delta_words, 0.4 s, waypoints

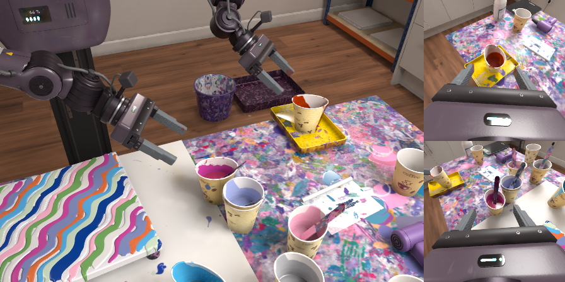R -75 525 622, 84 53 -14, -16 0 -99, 85. L 186 532 884, 73 60 -32, -40 0 -91, 92. Camera 669, 0 64 77, 100 0 0

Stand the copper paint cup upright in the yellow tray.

R right 0 L left 2 up 6 tipaway 0
